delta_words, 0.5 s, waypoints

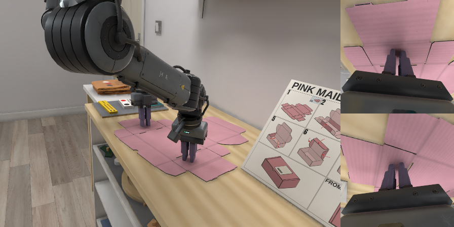R 81 384 689, 8 98 20, -93 0 36, 13. L -77 384 938, 8 98 -19, 92 0 40, 13. Base. Camera 402, 2 34 94, 100 -6 0

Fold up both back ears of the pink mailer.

R left 16 down 4 near 36 tipnear 1 cw 7 open 1 L right 21 down 2 near 15 cw 7 B500500500
